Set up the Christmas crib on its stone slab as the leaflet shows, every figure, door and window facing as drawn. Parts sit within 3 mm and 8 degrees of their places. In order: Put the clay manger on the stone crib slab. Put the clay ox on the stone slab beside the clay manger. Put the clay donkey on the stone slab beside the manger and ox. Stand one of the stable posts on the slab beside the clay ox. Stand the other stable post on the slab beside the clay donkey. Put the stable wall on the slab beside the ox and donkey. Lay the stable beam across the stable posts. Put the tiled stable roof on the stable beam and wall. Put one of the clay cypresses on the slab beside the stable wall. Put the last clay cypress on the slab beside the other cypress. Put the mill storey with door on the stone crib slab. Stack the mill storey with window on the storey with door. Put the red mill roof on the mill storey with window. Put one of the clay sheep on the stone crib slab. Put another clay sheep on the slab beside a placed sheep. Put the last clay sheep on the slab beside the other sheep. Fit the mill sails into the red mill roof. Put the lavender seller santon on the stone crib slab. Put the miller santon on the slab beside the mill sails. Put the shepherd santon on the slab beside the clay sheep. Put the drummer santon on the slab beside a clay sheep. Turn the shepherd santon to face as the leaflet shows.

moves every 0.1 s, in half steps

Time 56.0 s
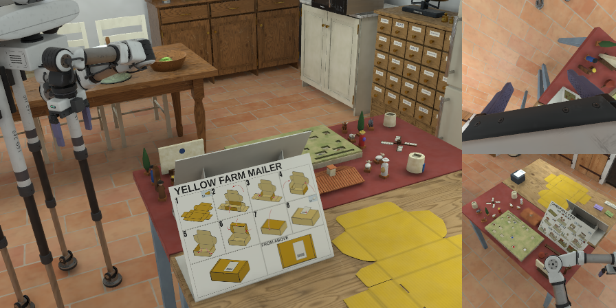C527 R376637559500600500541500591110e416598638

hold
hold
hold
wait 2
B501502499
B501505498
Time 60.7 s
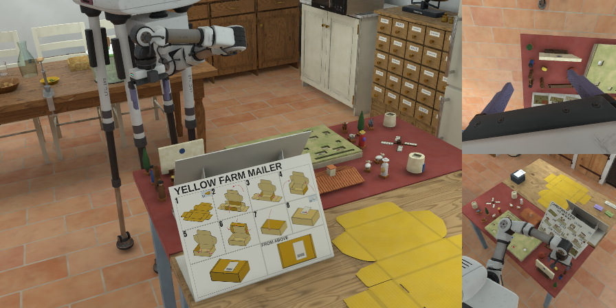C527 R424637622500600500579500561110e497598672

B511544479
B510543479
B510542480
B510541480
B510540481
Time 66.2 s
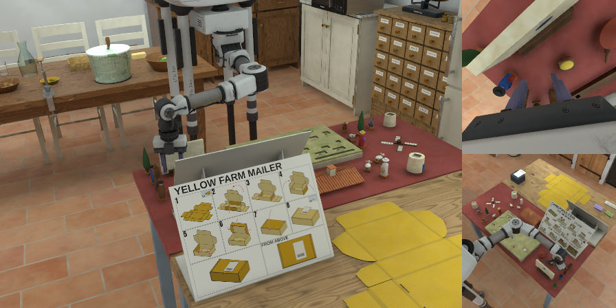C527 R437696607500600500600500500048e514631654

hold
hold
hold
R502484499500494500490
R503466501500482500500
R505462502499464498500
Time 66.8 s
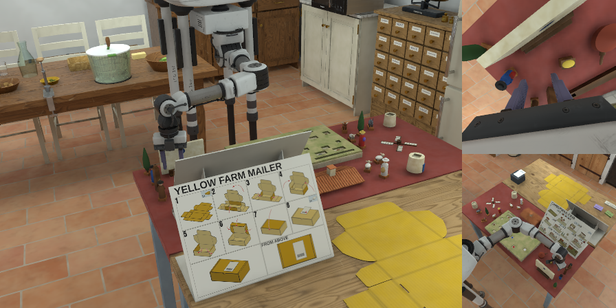C527 R438691607500600500600500508048e514629654

R508468502499448498500
R514478501500436500500
R520484503500428500500
R524492503500426500500
R524498503500426500500
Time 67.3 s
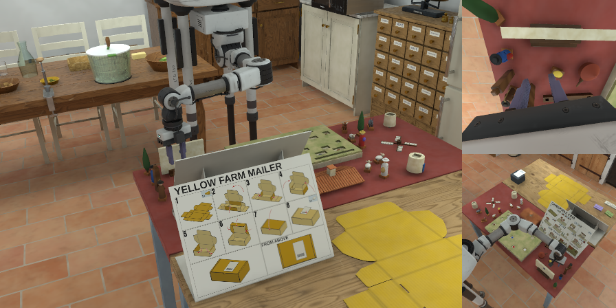C527 R442687608501600500577500564038e518625655

R525506505500426500500
R525508505500426500500
R526510502500426500500
R526512502500426500500
R527516504500432500500
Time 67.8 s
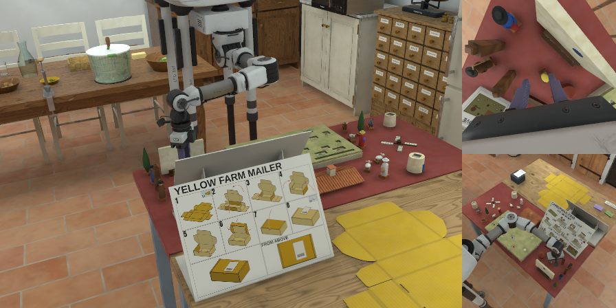C527 R449689609501600500520500598038e524625658

R524520503500442500500
R517528502500460500500
R510532501500478500500
R504522503
hold
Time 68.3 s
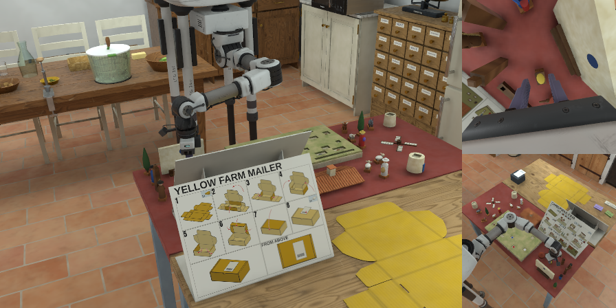C527 R452695609501600500494500600038e527627659

R500500500
hold
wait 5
R500484500e500500500
R503472501
R513478502498500501500
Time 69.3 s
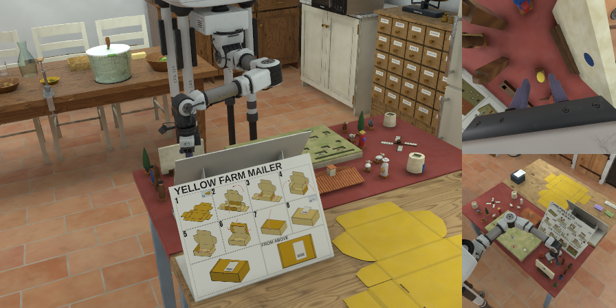C527 R452692609501600500495500600038e527627659

R519494501499500503500
R516514500
R505526502
R501522502
hold
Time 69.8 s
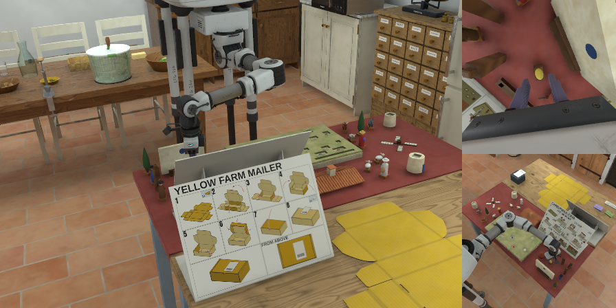C527 R455695610499600500495500600038e530628660

hold
hold
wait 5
R500516500500502500500
R500532500
R500538500
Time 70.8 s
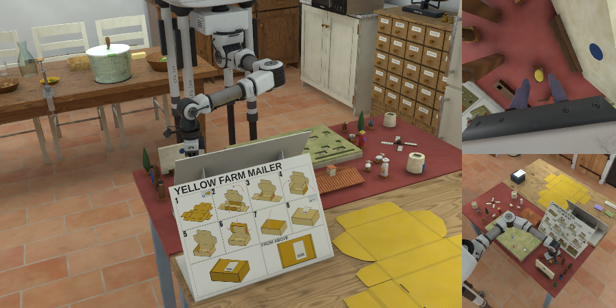C527 R455698610500600500496500600038e530630660

R500532500
R500526500
R500520500
R500512500
hold
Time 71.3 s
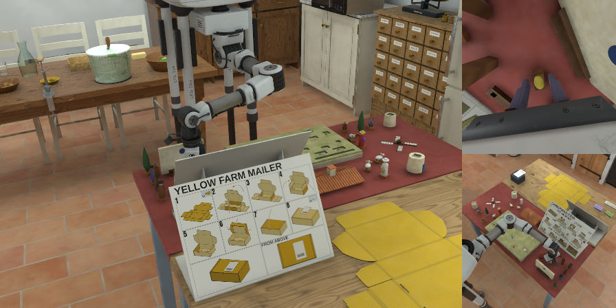C527 R455705610500600500496500600038e529633660

hold
R500500500500500500462
hold
hold
hold
hold
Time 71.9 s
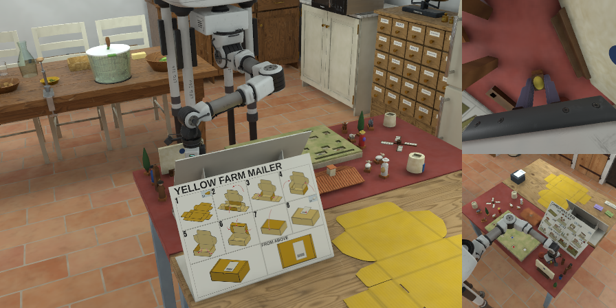C527 R455705610500600500496500600021e529633660

hold
R500498500
R500492500
R500484500
R500478500
R500474500
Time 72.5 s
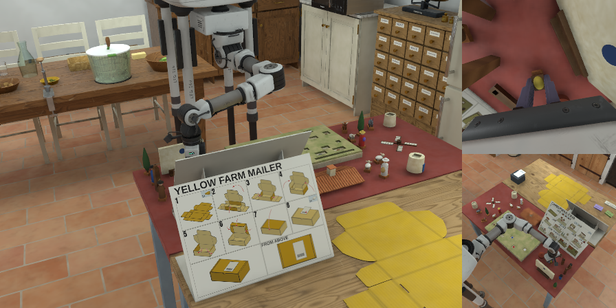C527 R455702610500600500496500600021e530632660

R500482500
hold
hold
hold
R503478501
R510456501500498500500
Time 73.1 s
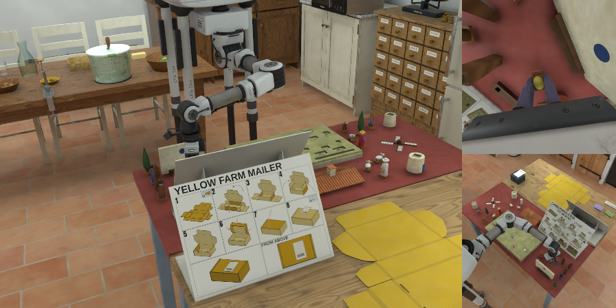C527 R455698610500600500496500600021e530630660

R530442509500496500500
R552444517500496500500
R579454524500494500500
R596472530500492500500
R602488534501492502500
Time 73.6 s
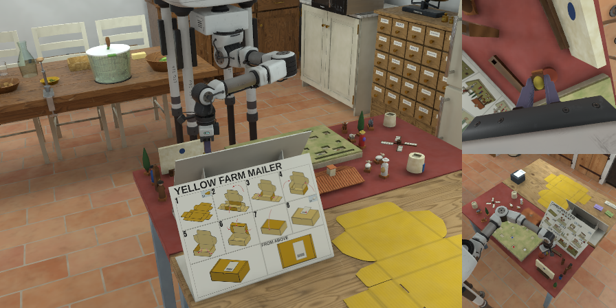C527 R471686615500600499491501600021e544622669

R605498534503492501500
R605504534502492499500e572506570
R605504534502492499500
R605504534500490500500
R605506534500490500500
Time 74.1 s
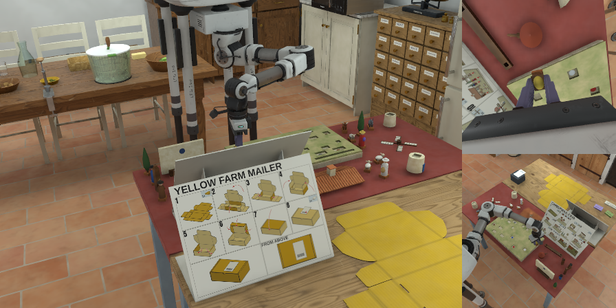C527 R499686623499600500483500599021e562623688

R605504534500490500500
R605504534502490499500
R605504534502490499500
R605504534500490500500
R605504534500490500500
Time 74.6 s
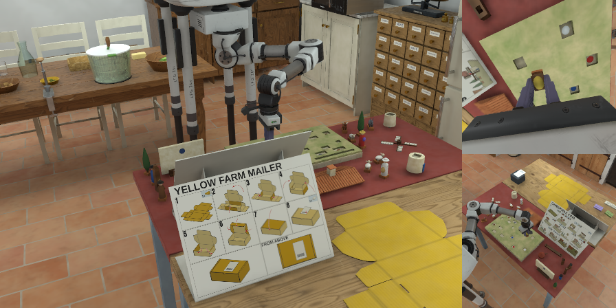C527 R526687632499600500474500597021e574623710

R605504534500490500500
R605504534502490499500
R607506534502490499500e514510565
R607506534500492500500
R605506534500494500500
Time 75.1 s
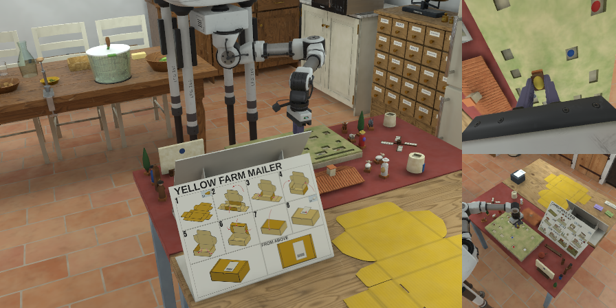C527 R554689641498600500466499594021e579625728

R605504534500494500500
R599506533500494500500
R585514527
R563522520501496497500
R538528511
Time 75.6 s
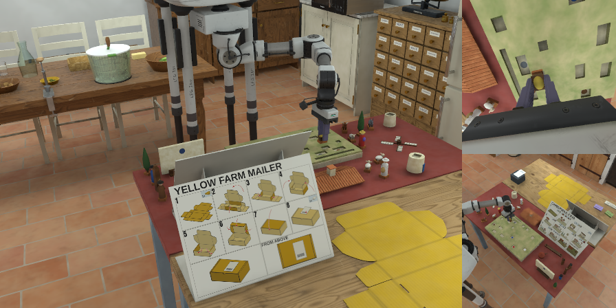C527 R578692649498600500462499593021e580626739

R516530505
R504520503
R500508500
hold
hold
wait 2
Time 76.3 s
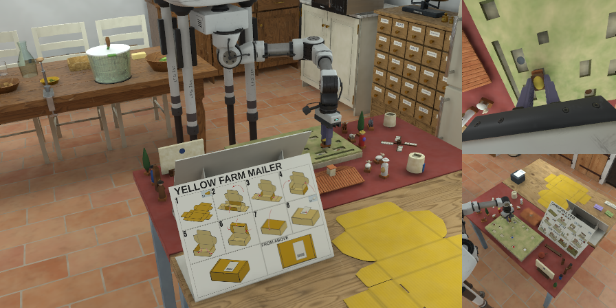C527 R580696649499600500462499592021e580628739

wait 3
R499502503
R501504506
R500506504
R501506502
R500508500
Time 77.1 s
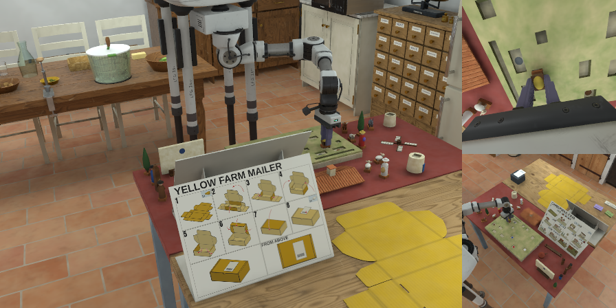C527 R580697650499600500462499592021e580628740

R500508500
R500508500
R500508500
R500508500
R500506500
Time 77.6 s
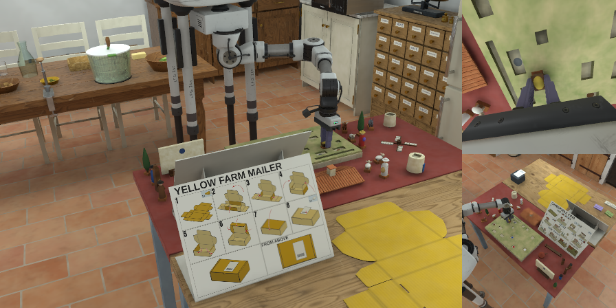C527 R580699650499600500462499592021e580630740

R500504500
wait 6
R500502500500502500511
hold
hold
hold
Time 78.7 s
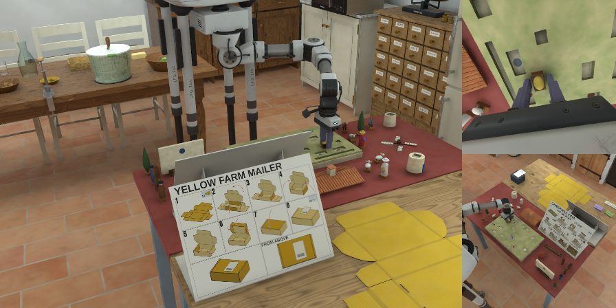C527 R580700650499600500462500593032e580630740

R500488500
R500466500
R505442504500492500508
R507422510501480502500
R519420531501468502500
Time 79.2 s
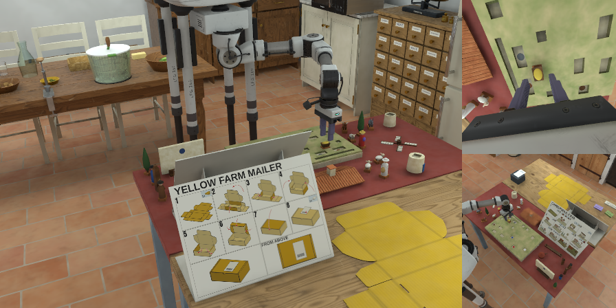C527 R580689651499600500457499590040e579624741

R535436561500458500500
R547462584500450500500
R553488594500444500500
R556508595502442499500e485504585
R555520598502442499500
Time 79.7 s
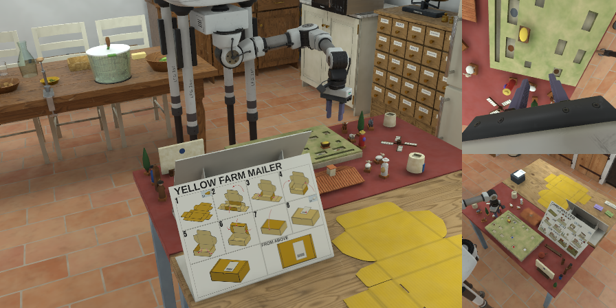C527 R592680672499600500421500562040e577619761

R554524596500442500500
R554526596500444500500
R552528592502452499500
R549532583502462499500
R539536563500476500500
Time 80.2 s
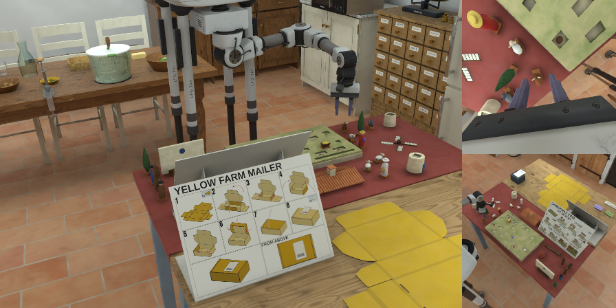C527 R606687696500600500402500520040e571622779

R521542539500488500500
R509534518
R503516505
hold
hold
